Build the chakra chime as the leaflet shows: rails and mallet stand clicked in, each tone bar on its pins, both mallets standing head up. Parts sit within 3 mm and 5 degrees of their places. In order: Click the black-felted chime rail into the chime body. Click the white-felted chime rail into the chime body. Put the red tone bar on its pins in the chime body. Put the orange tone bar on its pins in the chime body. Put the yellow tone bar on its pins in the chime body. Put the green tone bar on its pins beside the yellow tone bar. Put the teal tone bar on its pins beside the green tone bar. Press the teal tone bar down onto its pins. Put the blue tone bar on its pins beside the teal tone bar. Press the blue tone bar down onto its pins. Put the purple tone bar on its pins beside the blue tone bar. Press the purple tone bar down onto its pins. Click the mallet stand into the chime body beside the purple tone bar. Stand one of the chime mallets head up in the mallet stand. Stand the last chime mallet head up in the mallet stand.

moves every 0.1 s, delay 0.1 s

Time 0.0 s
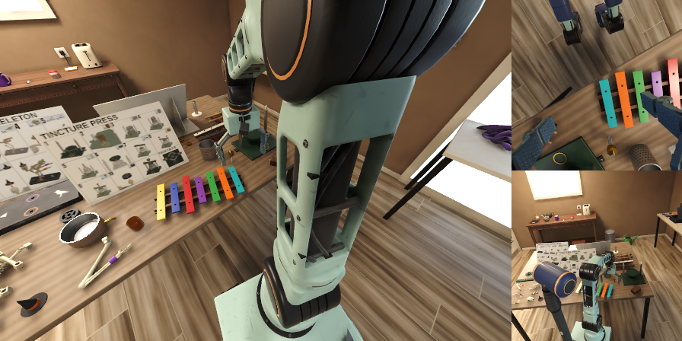C545 R487599365500600499409500459138e511501286

hold
R500498500
R500492500e500492500
R500484500e500483500
R500477500e500479500
R500475500e500479499
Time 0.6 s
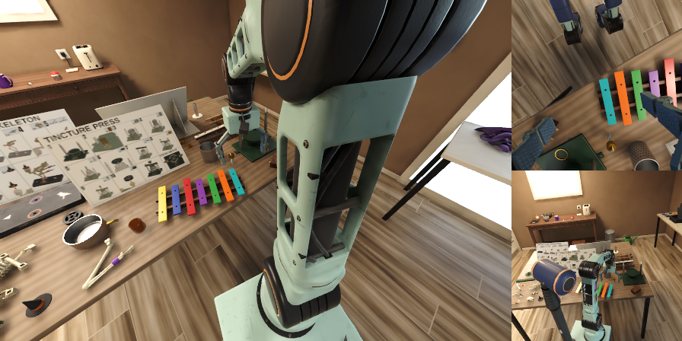C545 R487599366500600499409500459138e511502286

R500476500e500479499
R500478500e500479500
R500479500e500479500
R500481500e500480500
R500482500e500481500
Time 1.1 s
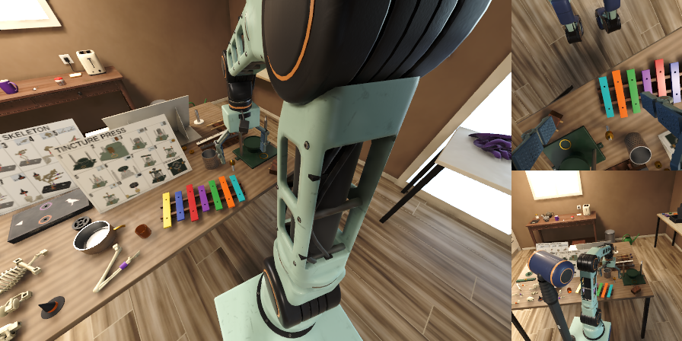C545 R487597366500600499409500459138e511501286

R500482500e500480501
R500485500e500480502
R500493500e499487502
hold
hold
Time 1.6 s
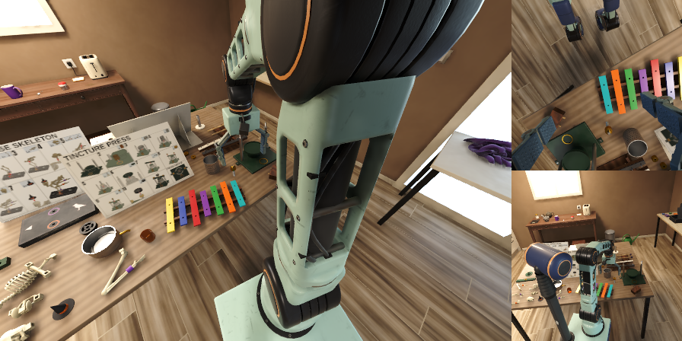C545 R487600365500600499409500459138e511501286

hold
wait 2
B502499497
B506495491
B511491484
B516487477
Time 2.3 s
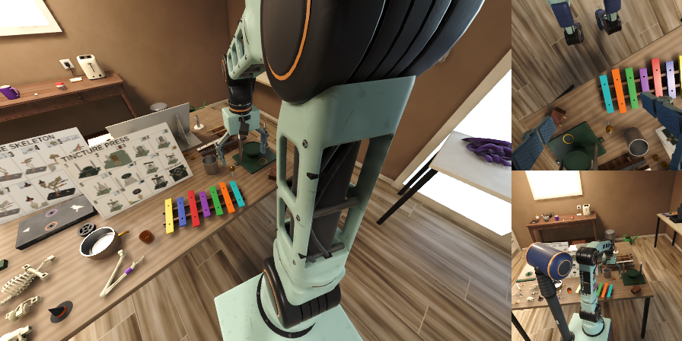C545 R487599366500600500409500459138e511500287

B520483470
B524479463
B528476457
B532473452
B534470448
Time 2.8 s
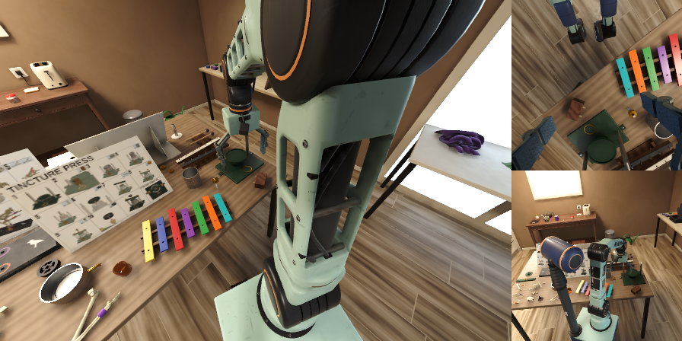C545 R487599365500600499409500459138e512501289

B537467442
B540464438
B542463435
B544461432
B545460430
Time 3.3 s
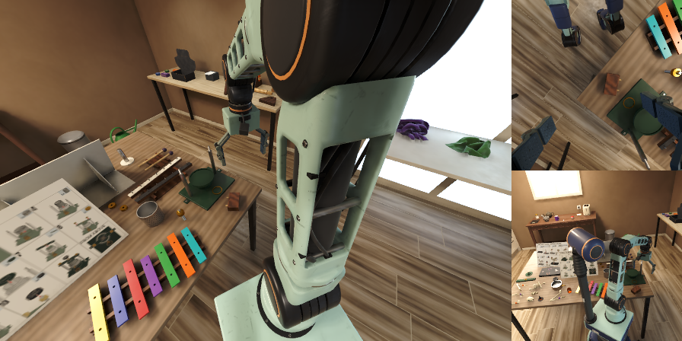C545 R487599366500600499409500459138e511501286

B545459430
B545458429
B544459430
B544460430
B543461433
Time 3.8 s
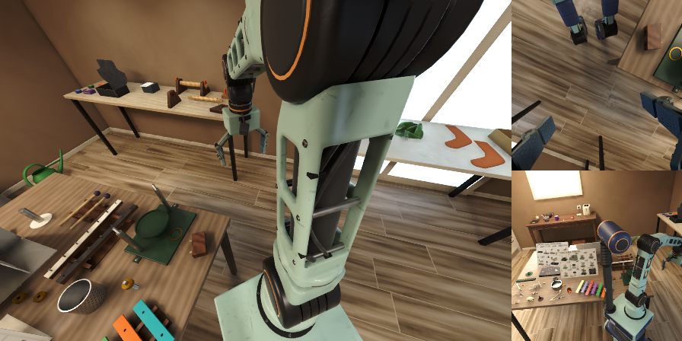C545 R487599365500600499409500459138e511501286

B541463437
B539465439
B537468443
B534471448
B531474453
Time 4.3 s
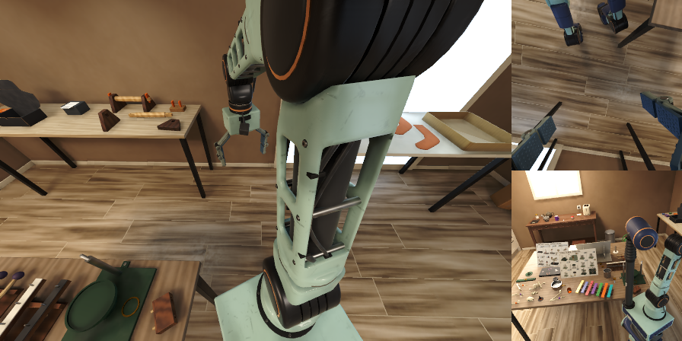C545 R487599365500600499409499459138e511501286

B527477459
B523480465
B518484471
B514488478
B510493486
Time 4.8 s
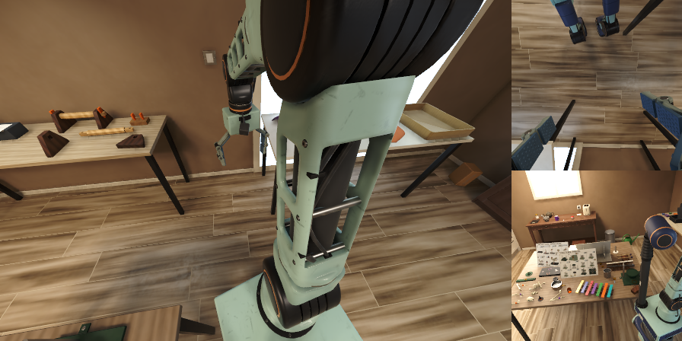C545 R487600365500600499409499459138e511501286

B505497493
B503499500
B505499506
B509499513
B515498519
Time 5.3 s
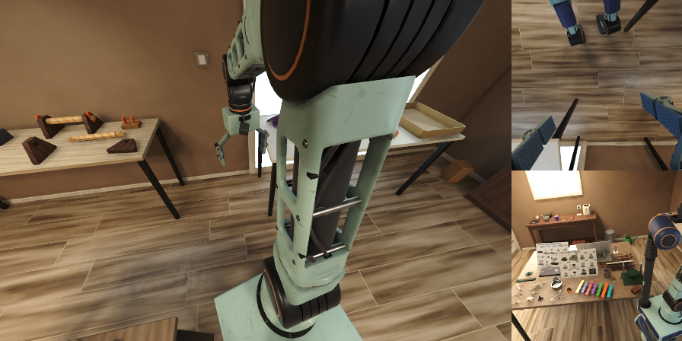C545 R487599366500600499409500459138e511501287

B520498525
B525497531
B529497536
B533497542
B537497548
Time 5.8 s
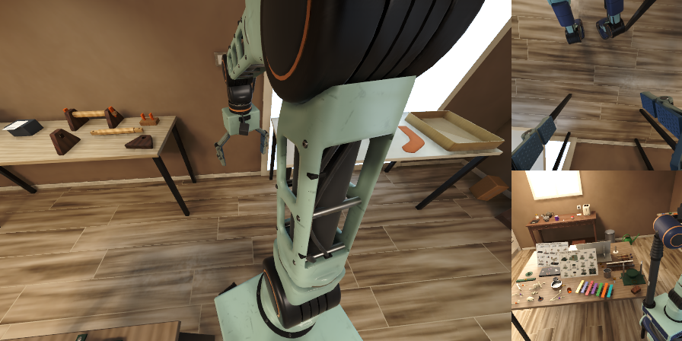C545 R487599366500600499409500459138e511501286

B541497553
B545496558
B548496562
B551496566
B554497570
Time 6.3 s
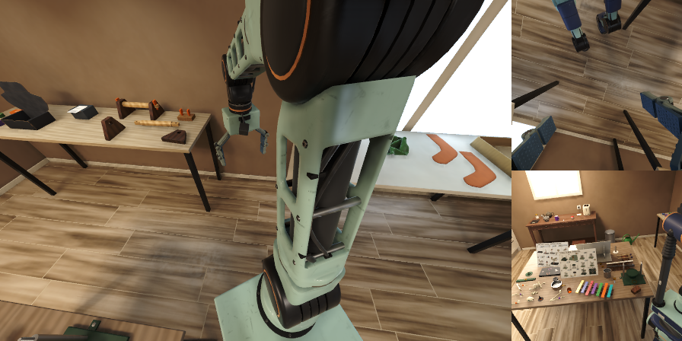C545 R487599365500600499409500459138e511501286

B557497573
B559497575
B561496577
B563496580
B564496582
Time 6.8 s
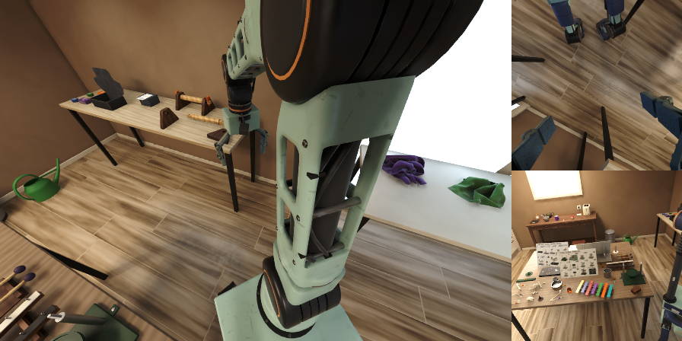C545 R487599366500600499409500459138e509501290

B564497583
B565497584
B565497583
B564497583
B564496583
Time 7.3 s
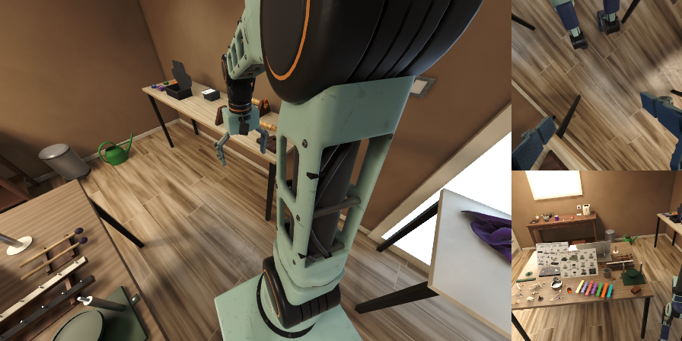C545 R487599365500600499409500459138e511501286

B563496581
B562496579
B560497577
B558497574
B556496572
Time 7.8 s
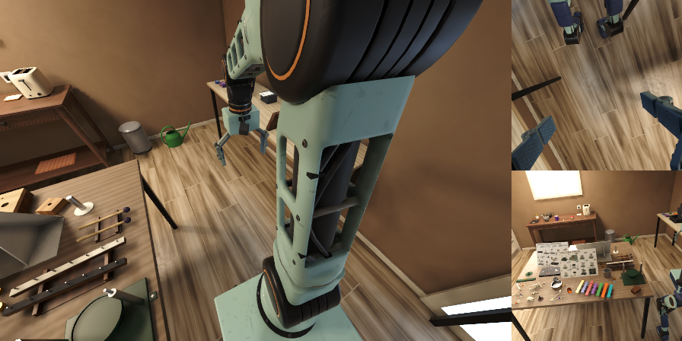C545 R487599365500600499409500459138e511501286

B554496569
B551496566
B547497560
B543497556
B540497551
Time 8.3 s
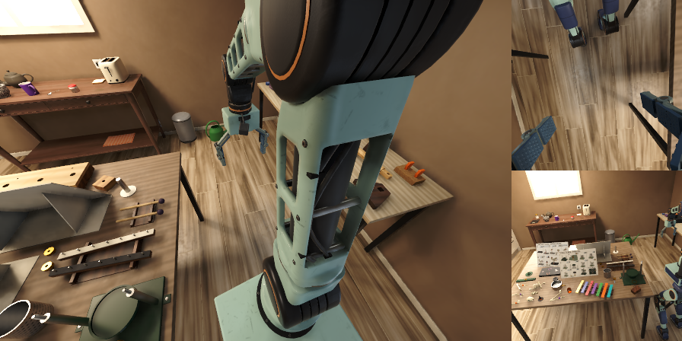C545 R487600365500600499409500459138e511501286

B535497545
B531497540
B527497535
B523497529
B518498523
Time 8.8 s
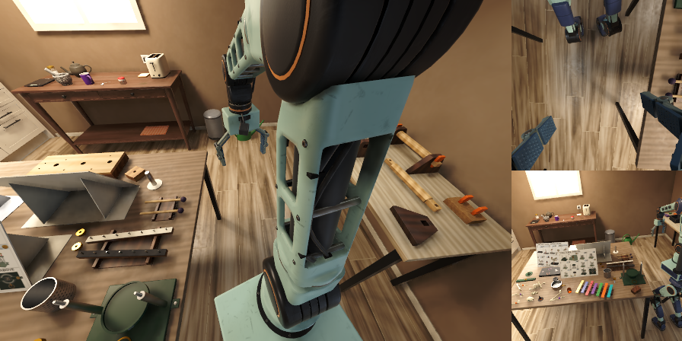C545 R487599365500600499409500459138e511501287

B513499517
B508499511
hold
B502498504
B506495509
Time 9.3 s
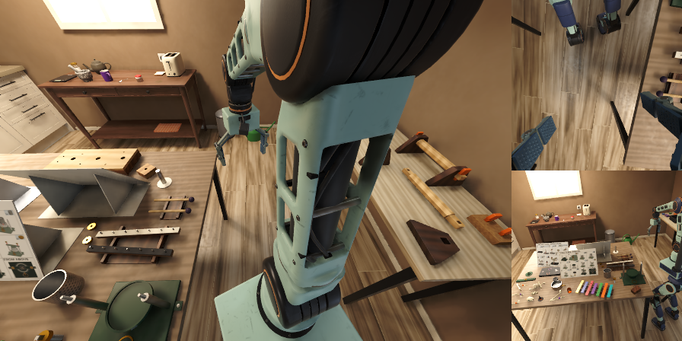C545 R487599365500600499409500459138e511501286

B511492516
B516488523
B521485530
B525482536
B529479542
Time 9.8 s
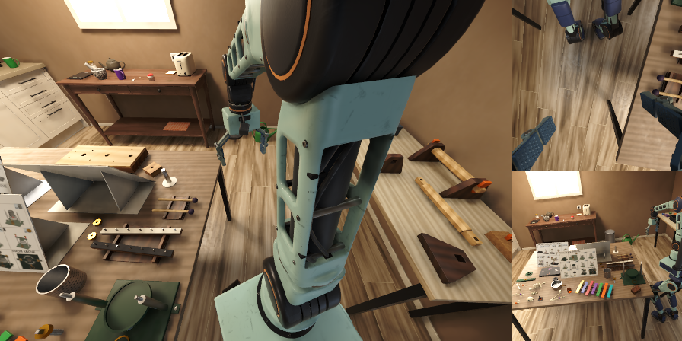C545 R487599366500600499409500459138e511500286

B533476548
B537474553
B540472557
B543470562
B545469564
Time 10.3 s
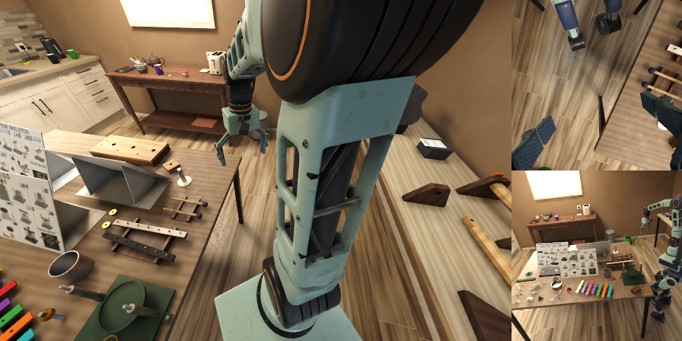C545 R487599366500600499409500459138e511501289

B547468567
B549466570
B550465572
B551465573
B551466573
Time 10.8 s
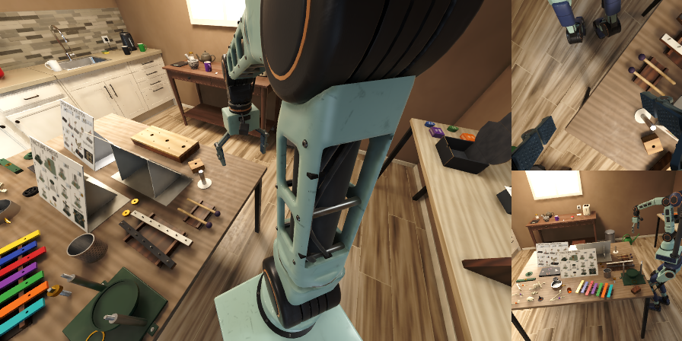C545 R487599365500600499409500459138e511501289

B551465573
B550466571
B549467569
B547468567
B544469563
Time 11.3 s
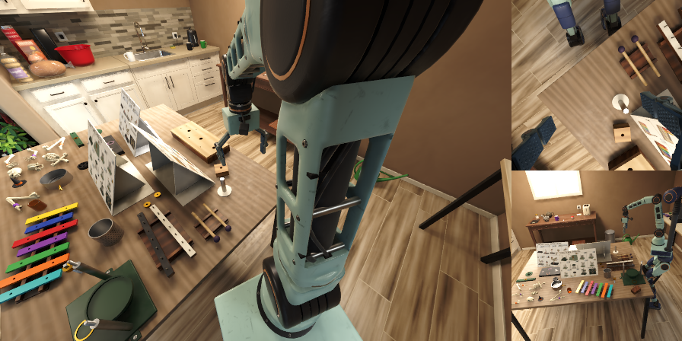C545 R487599366500600499409500459138e511501286

B541471559
B539473556
B535475551
B531477546
B528480541
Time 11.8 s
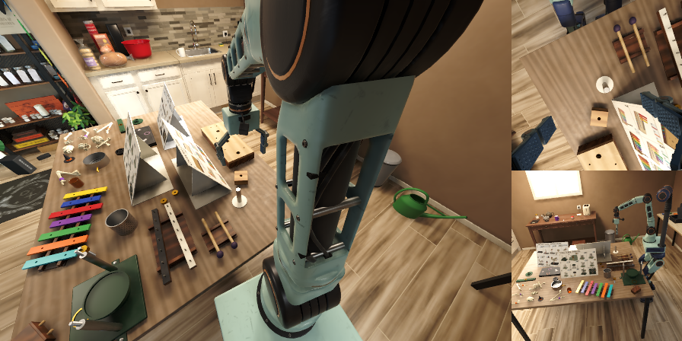C545 R487600365500600499409500459138e511501288

B524483534
B518486527
B514489521
B509493514
B505497507
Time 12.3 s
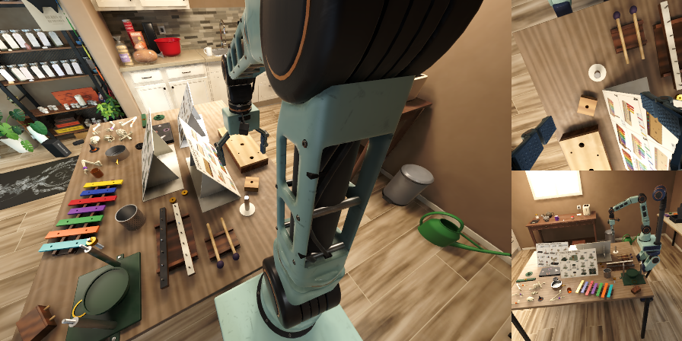C545 R487599365500600499409500459138e511501287

hold
hold
hold
hold
R495502497500500500460
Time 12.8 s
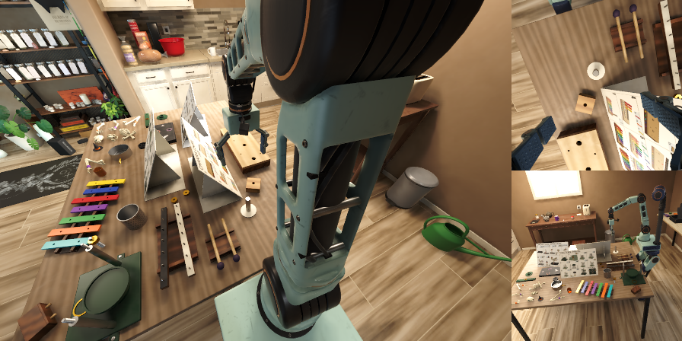C545 R487599365500600499409500459138e511501286

R489505493500500500460
R481509489500500500460
R474513485500501500460
R467516480500501500460
R462518477500500500460
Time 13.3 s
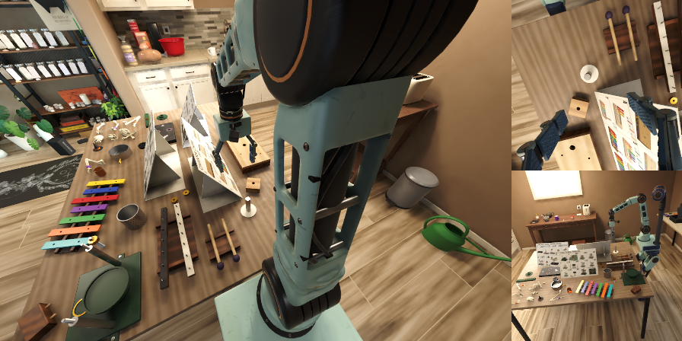C545 R479603361500600499408500460098e510501286

R460519475500500500463
R461519476
R461519476500501501500
R461519476
R460519475
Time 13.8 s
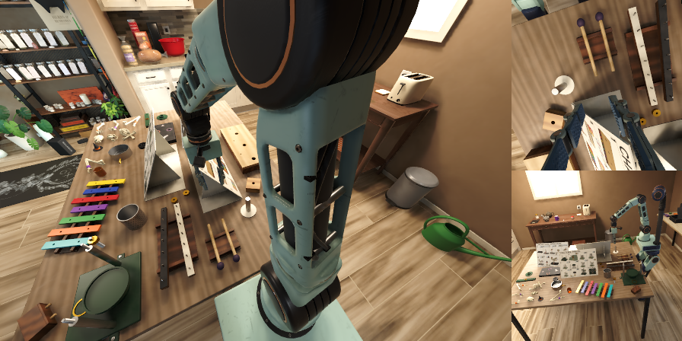C545 R458614348501600500408501461046e505501287

R460519476
R461520476500501501500
R461520477
R461520476
R461521476
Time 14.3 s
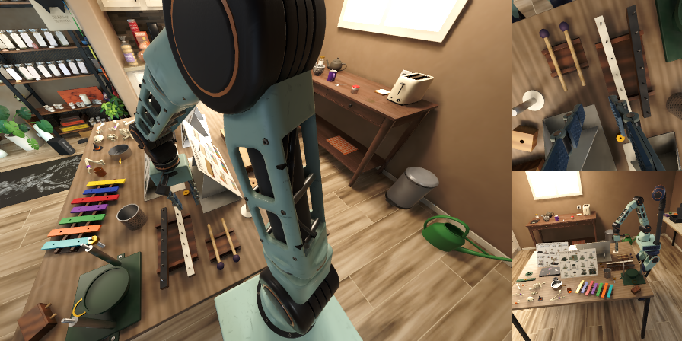C545 R434626333501600500407501462046e491506294

R462522477
R463523477500501501500
R468521480
R473519483
R482515489
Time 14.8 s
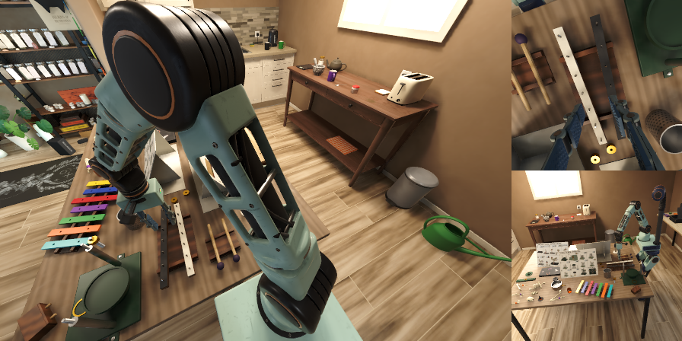C545 R415638321501600500407501463046e476513297

R489510493
R495504497
hold
R500500500
hold
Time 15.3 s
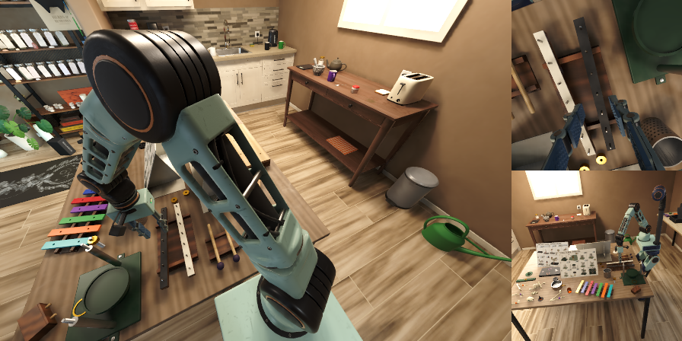C545 R410642319500600500407500463046e473515297

R500501500
R500504500
R500509499500501500500
R500517498
R500523497500502500500
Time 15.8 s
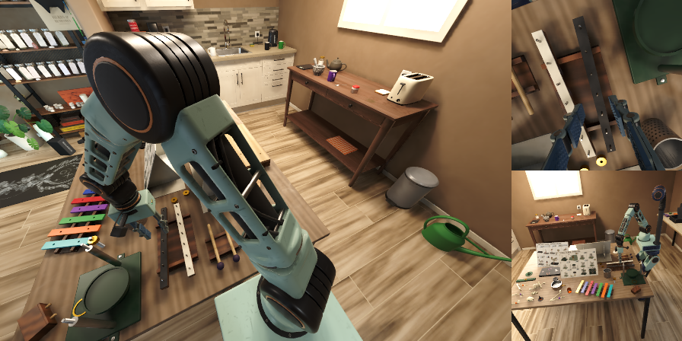C545 R410644318500600500407500464046e471516298

R500527498
R501527498
R500522499500500501500
R500516500
R500511500
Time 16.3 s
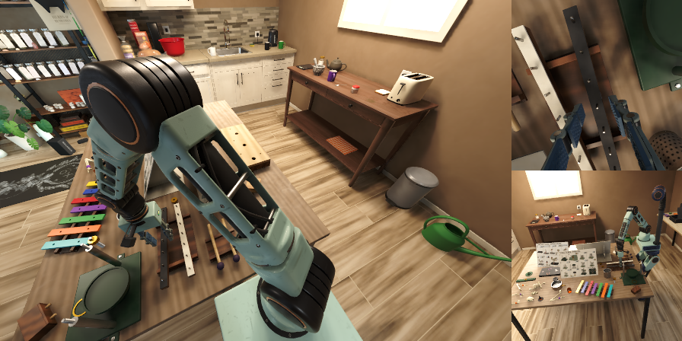C545 R410658317500600500406500465046e465522301

R500506500
R500502500
hold
hold
R500500500500500500460
R500500500500500500460
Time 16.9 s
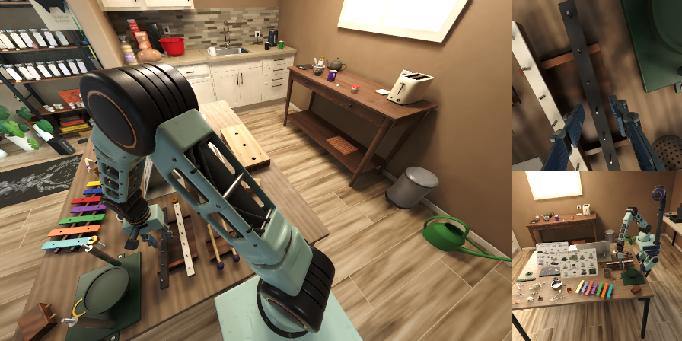C545 R410660317499600500406499465046e464522301

R500500500500500500460
R500500500500500500464
hold
hold
hold
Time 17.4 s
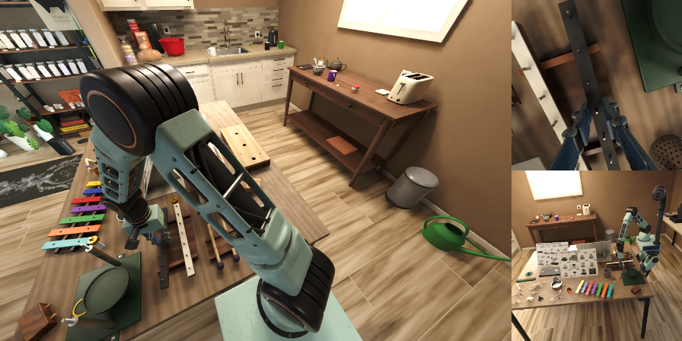C545 R410660317499600500406499465021e464522301

hold
hold
hold
R500495500
R501488500
R504478498
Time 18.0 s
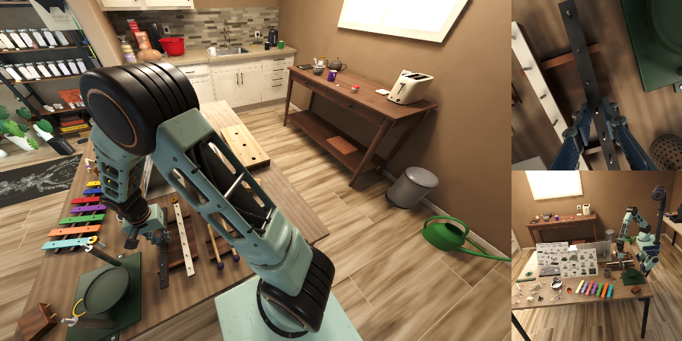C545 R410659317499600500406499465021e465522301

R507470496
R514463493
R521460490
R529462485
R535467483
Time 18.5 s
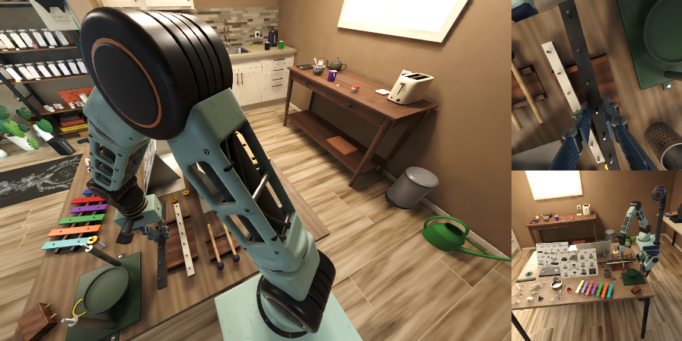C545 R418640313499600500406499465021e477511294

R534474483
R531480485
R523488489
R515493493
R507497496500499499500
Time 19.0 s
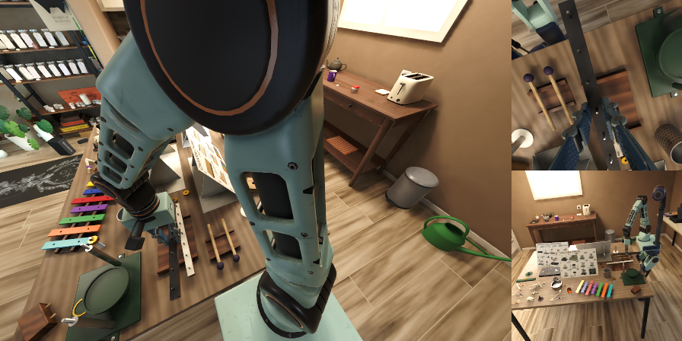C545 R434629305499600500406499465021e497502281

hold
hold
hold
hold
B499500499
B495497494
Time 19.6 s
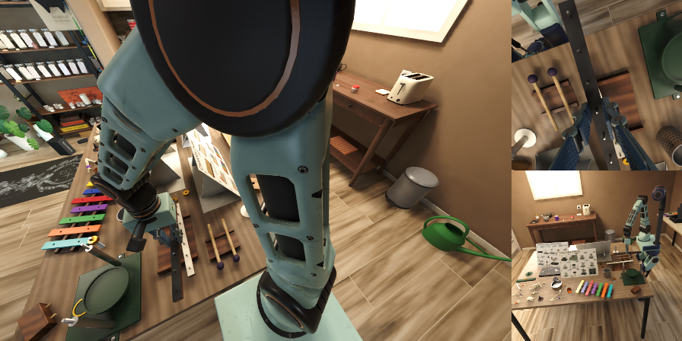C545 R435629305500600500407500464021e498502281

B488491484
B480484472
B472478461
B466473453
B461470448
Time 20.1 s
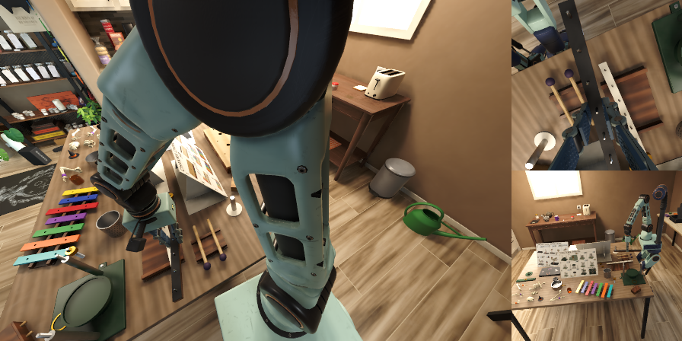C545 R435629305500600500407500465021e495502282

B459469445
B458469443
B459470445
B463472450
B468476457
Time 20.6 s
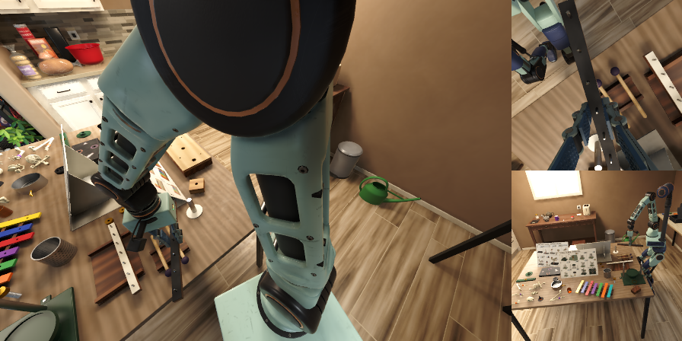C545 R434628305499600500407499464021e495502282

B474481465
B482487475
B491493487
B499496495
B505495494
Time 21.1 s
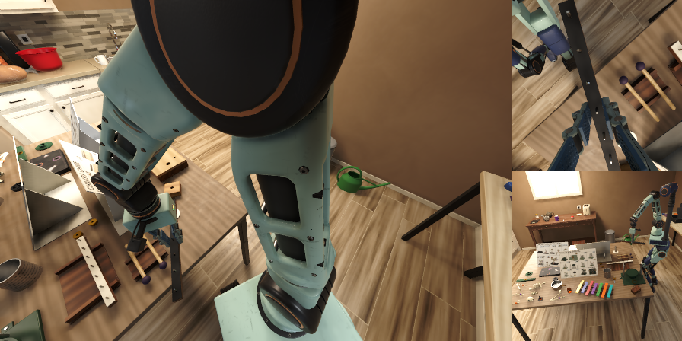C545 R435628305499600500407499465021e498501281

B508489488
B511482481
B514476475
B516472470
B518469466
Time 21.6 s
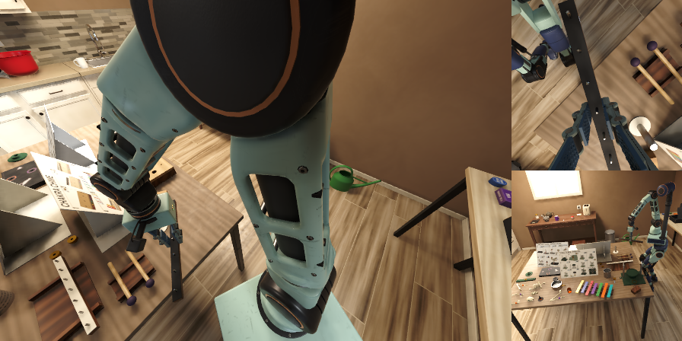C545 R435629305500600500407500464021e497501279

B519467463
B521465461
B521464462
B521464462
B519467464
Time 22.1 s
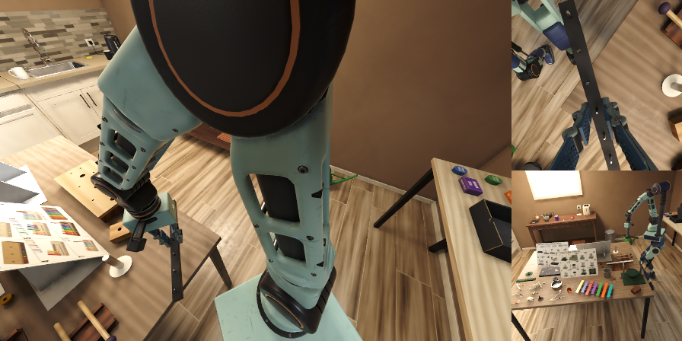C545 R435629305499600500407499465021e496502279

B518470467
B516474470
B513478475
B510483482
B507489488
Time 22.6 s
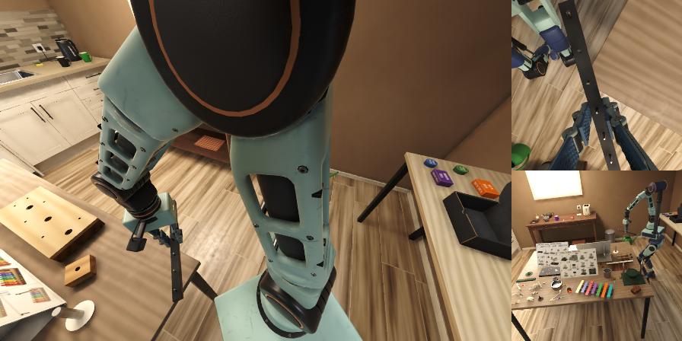C545 R435629305499600500407499465021e497502280

B503495495
B504498500
B511496504
B521491507
B531487510
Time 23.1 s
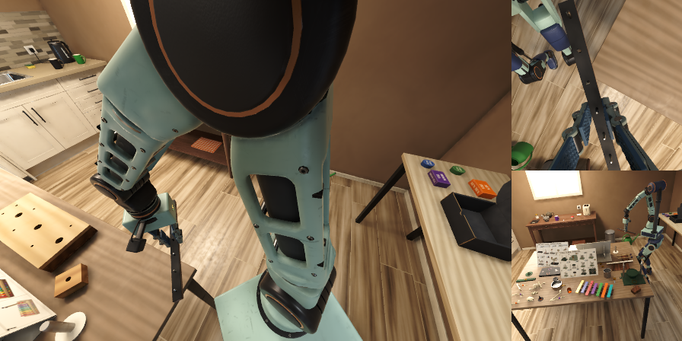C545 R435628305499600501407500465021e498501280

B539484512
B547481514
B553478516
B557477518
B559476519
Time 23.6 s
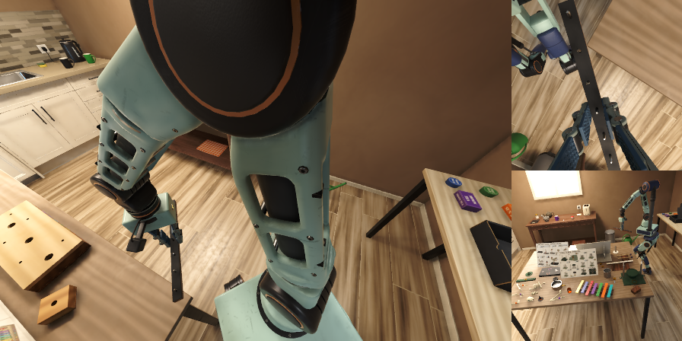C545 R435628305499600500407500464021e498502281

B561475519
B561475519
B560476519
B557477518
B552479517
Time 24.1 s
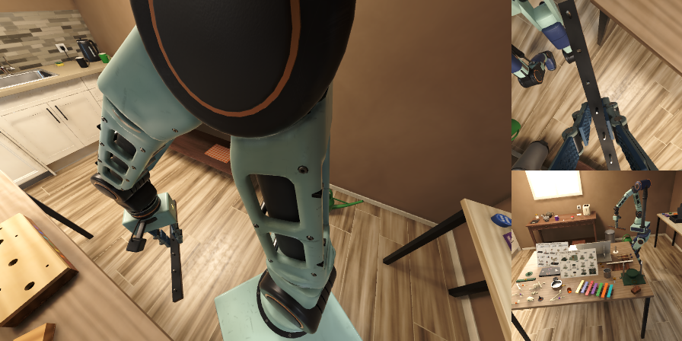C545 R435629305499600500407500464021e498502278

B547481515
B540484513
B532487510
B522490507
B513494504
